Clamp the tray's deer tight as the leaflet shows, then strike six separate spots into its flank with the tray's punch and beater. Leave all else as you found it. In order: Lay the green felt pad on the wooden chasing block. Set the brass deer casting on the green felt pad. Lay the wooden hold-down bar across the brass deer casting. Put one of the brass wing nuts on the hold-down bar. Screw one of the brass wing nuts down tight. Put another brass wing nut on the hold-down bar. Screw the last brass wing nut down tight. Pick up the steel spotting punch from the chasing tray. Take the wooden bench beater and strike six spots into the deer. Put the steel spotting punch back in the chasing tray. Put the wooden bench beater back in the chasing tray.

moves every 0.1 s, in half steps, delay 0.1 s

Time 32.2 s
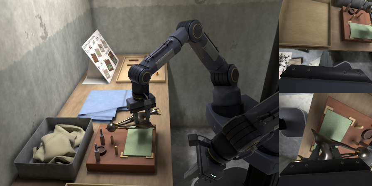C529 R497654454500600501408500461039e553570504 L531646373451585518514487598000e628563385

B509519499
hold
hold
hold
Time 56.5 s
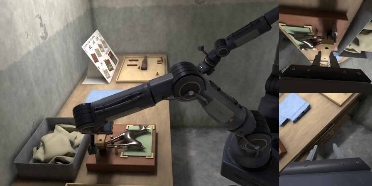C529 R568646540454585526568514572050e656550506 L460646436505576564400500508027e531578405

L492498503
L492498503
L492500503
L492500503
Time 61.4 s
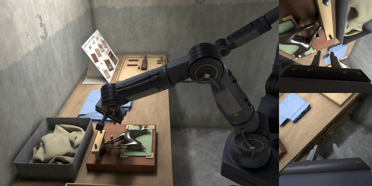C529 R568646540454585526568514572050e656550506 L467645458480581555421454540031e549563407

L532498557472536553500
L534498559469538550500
L534500561465538545500
L536502562464538539500
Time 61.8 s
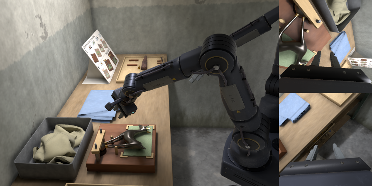C529 R568646540454585526568514572050e656550506 L474645470462581545458442569031e556559410

L537502564460542537500
L539502564457544532500
L541504565456546528500
L543506565454548522500
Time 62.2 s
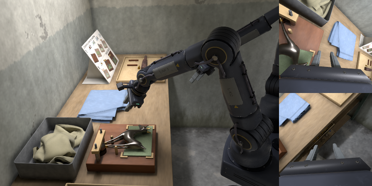C529 R568646540454585526568514572050e656550506 L482645484454582534497460592031e559557421

L541508565455550516500
L543510565456552510500
L543510563459554504500
L543510563460556500500
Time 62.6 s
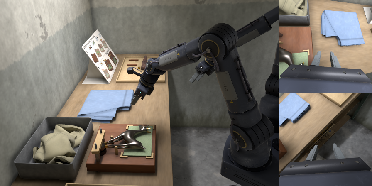C529 R568646540454585526568514572050e656550506 L492648500457587523542497591031e558559432

L542512561462556495500
L544514561465558491500
L542514557467558487500
L543514555470560484500
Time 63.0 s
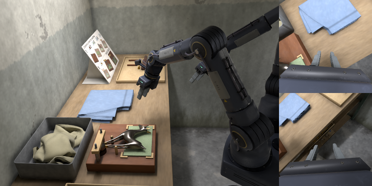C529 R568646541454585526568514572050e656550506 L500651512468594515572514568031e553564442

L541514554472562482500
L543516555477562480500
L542518557481562479500
L544524561485558480500
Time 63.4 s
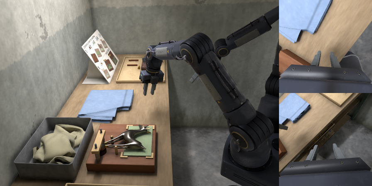C529 R568646541454585526568514572050e656550506 L509654524487599506596511526031e546574454

L549532570486550482500
L542538561492534487500
L530542543497516493500
L515532520
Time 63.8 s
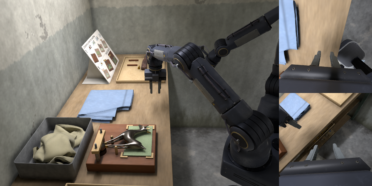C529 R568646541454585526568515572050e656550506 L517662538500600499600500494031e545586467

hold
hold
hold
hold
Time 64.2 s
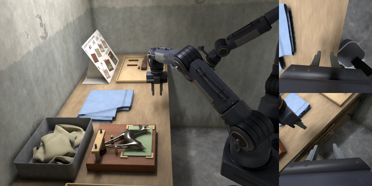C529 R568646541454585526568515572050e656550506 L519665539500600500600500493031e545587468

hold
L498500498
hold
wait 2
B500499500
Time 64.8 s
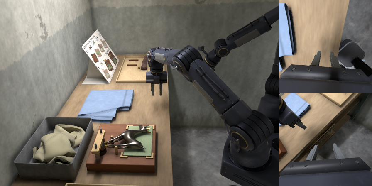C529 R568646541454585526568515572050e656550506 L518665539500600500600500493031e545587468

B503495500
B509488500
B515480500
B521472500
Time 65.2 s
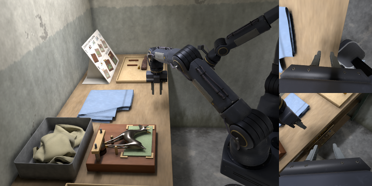C529 R569646548455585526568514572050e657550512 L519665547500600500600500493031e545587474

B526465501
B530459501
B533454501
B537449500
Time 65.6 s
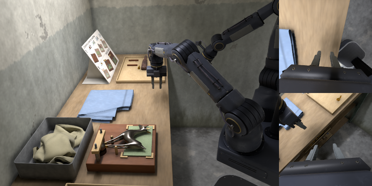C529 R570646567454585526568514572050e658550533 L520665566500600500600500494031e547587495

B539447500
B540445501
B541444501
B540445501
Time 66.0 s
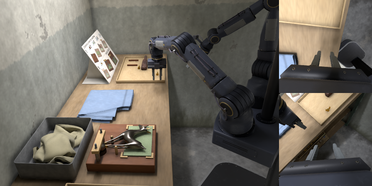C529 R572646596454585526568514572050e660550562 L522665595500600500600500494031e549587524

B539447500
B536450500
B533454501
B529460501
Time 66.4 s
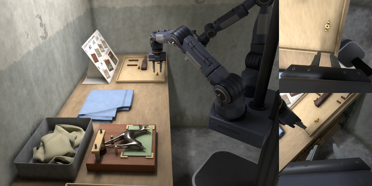C529 R575646623454585526568515572050e663550589 L524665621500600499600500494031e551587550

B526465500
B520473500
B514482500
B508489500
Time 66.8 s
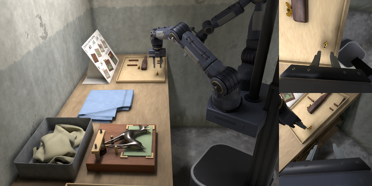C529 R575646638454585526568515572050e664550604 L525665637500600499600500494031e552587565

hold
hold
hold
hold
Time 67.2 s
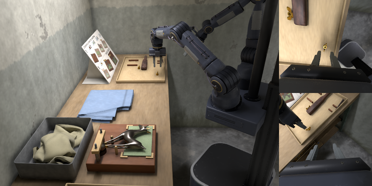C529 R576646639454585526568515572050e664550605 L525665637500600500600500494031e552587566

hold
hold
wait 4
L500518502500516500500
L499538506500532500500
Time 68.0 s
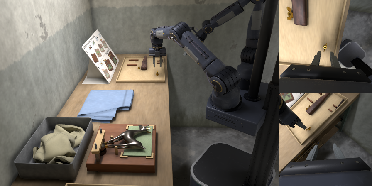C529 R576646639454585526568515572050e664550605 L525665638500600500600500493031e552588567

L499552504500536500500
L500552500502530500500
L500548498502518500500
L500538500502506500469
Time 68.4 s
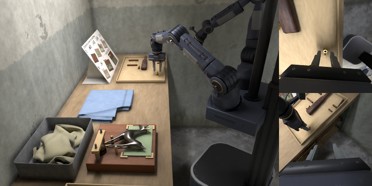C529 R576646639454585526568515572050e664550605 L525676638500600500595500469031e549593568

L500522498
L500506498500500500500
hold
hold
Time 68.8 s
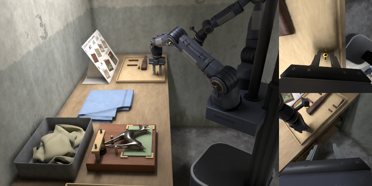C529 R576646639454585526568515572050e664550605 L525680638500600500595500468027e549594569

L502498498
hold
hold
L500464498
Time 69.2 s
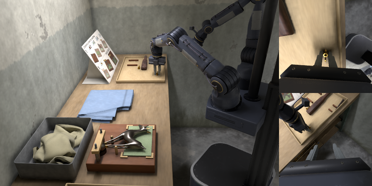C529 R576646639454585526568515572050e664550605 L525680639500600500595500468018e549594569

L497430492500498500500
L487408466500494500500
L473408437500488500500
L460420415500476500500
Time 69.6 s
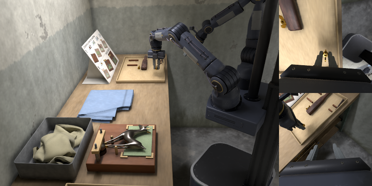C529 R576646639454585526568515572050e664550605 L522663632500600501596501473018e550584561

L452432400498464500500
L450446396498458498500
L449454392500456500500
L449462390500454500500
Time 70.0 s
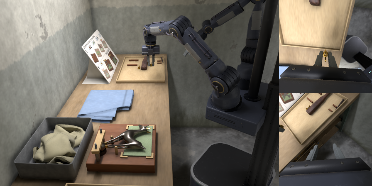C529 R575646639454585526568515572050e664550605 L511651610500600501600500502018e549573543

L451466392498454500500
L447468389498454500500
L449472392500454500500
L449474390500454500500
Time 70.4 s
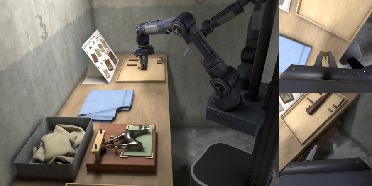C529 R575646639454585526568515572050e664550605 L498644583500600501591500540018e551568530

L448476387500454500500
L447480389500456500500
L448482387500454500500
L448484387498454500500
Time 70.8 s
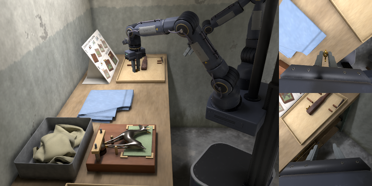C529 R575646639454585526568514572050e664550605 L488640563500600501576500565018e552566520

L446484387498454500500
L447486389500454500500
L448488385500452502500
L450492388500454502500
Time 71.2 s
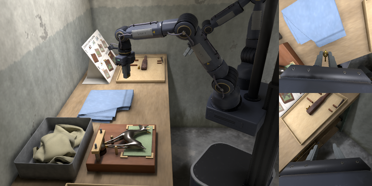C529 R575646639454585526568514572050e664550605 L476638538500600500548500588018e550567514

L448494387500456500500
L446498385500456500500
L448502387498460500500
L449506390498468502500
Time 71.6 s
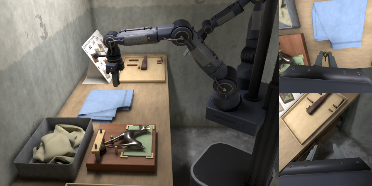C529 R575646639454585526568514572050e664550605 L464637514500600500518500598018e542574510

L452512398500478502500
L465522422
L477528448500496500500
L492516475
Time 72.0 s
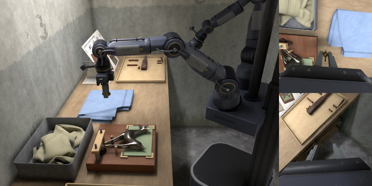C529 R575646639454585526568514572050e664550605 L455642496500600500508500600018e533585505

hold
L504496501
hold
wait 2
L504496503
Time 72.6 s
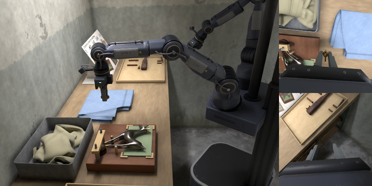C529 R575646639454585526568514572050e664550605 L455643495500600500507500600018e533586504

L503496505
hold
hold
hold
B498502500
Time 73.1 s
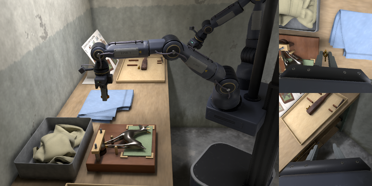C529 R575646639454585526568514572050e664550605 L455643495500600500507500600018e533586505

B494509499
B487519499
B480530498
B474538498
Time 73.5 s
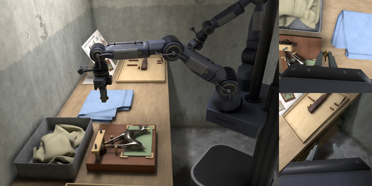C529 R575646630454585526568515572050e663550596 L454642488500600500508500600018e532585496

B470545498
B467549498
B464553497
B463555497
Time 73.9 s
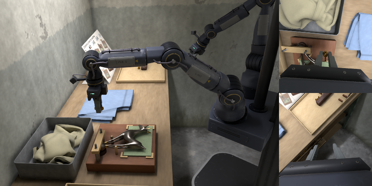C529 R573646606455585526569515571050e660550571 L451643464500600500508500600018e529586472

B464553497
B466550497
B469546497
B474538498
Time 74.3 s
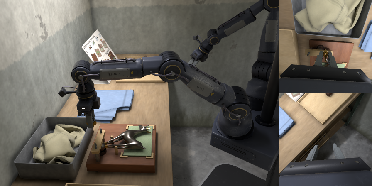C529 R570646580455585527569514571050e658550545 L447643439500600500509500600018e525586447

B479531498
B485522499
B493511500
hold
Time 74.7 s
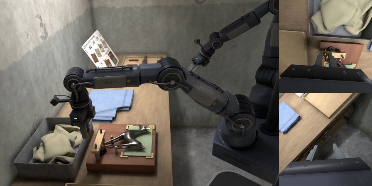C529 R569646568455585527569514571050e656550533 L445643428500600501509499600018e524585436

hold
hold
hold
hold
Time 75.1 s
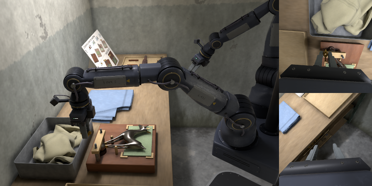C529 R569646569455585527569514571050e656550533 L445643428500600500509500600018e524586436

hold
L502496500
L499494494
L496496487
L496514487
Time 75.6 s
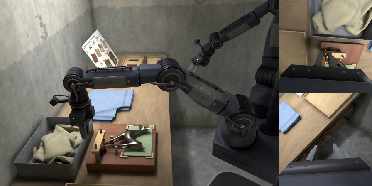C529 R569646569455585527569514570050e656550533 L445642427500600500509500600018e523587435

L497532492
L500524498
hold
hold
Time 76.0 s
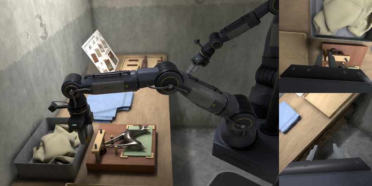C529 R569646569455585527569514571050e656550533 L444647426500600500509500600018e522588435

hold
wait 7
L502498498
hold
hold
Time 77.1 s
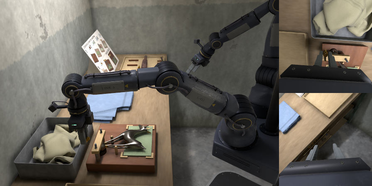C529 R569646569455585527569514570050e656550533 L444647426500600500509500600018e522588435

hold
L506498501
L510498499
L514498498
L514498500
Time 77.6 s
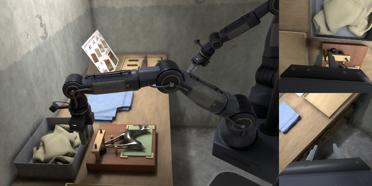C529 R569646569455585527569514570050e656550533 L445647426500600500509500600018e523586434

L514500500500500502500
L514500500
L516498498
L514498498
